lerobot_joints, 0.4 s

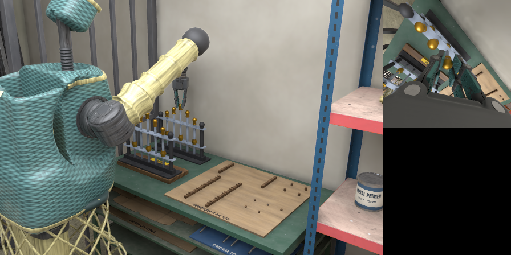R joints 118 -2 52 73 -48 -67 22, 810 183 297, -1 1 -100, 56 -83 -1, 20. Torso joints 775. Base. Camera -709 -1331 915, 69 65 -33, 69 -73 0
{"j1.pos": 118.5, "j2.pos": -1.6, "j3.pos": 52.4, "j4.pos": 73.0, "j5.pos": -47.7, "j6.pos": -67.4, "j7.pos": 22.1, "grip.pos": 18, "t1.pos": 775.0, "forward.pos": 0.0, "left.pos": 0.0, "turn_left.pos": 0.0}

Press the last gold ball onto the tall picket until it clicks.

{"j1.pos": 118.5, "j2.pos": -1.2, "j3.pos": 53.1, "j4.pos": 73.3, "j5.pos": -48.1, "j6.pos": -67.9, "j7.pos": 22.5, "grip.pos": 31, "t1.pos": 773.8, "forward.pos": 0.0, "left.pos": 0.0, "turn_left.pos": 0.0}
